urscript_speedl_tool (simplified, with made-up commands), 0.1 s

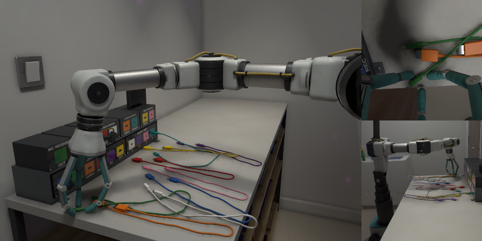R -248 380 631, -18 98 -4, 47 5 -88, 28, tips 0 -22 200, 16 8 198, -18 11 199. Base. Camera 393, 0 25 97, 100 1 0

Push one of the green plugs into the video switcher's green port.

speedl(in_tool([0.012, 0.012, 0.026, 0.00, 0.00, 0.00]), a=5)
rq_move(215)
set_thumb([0.000, 0.029, 0.003])
set_index([-0.102, -0.044, -0.006])
set_middle([0.050, -0.034, -0.001])
set_base([0.000, 0.000, 0.00])
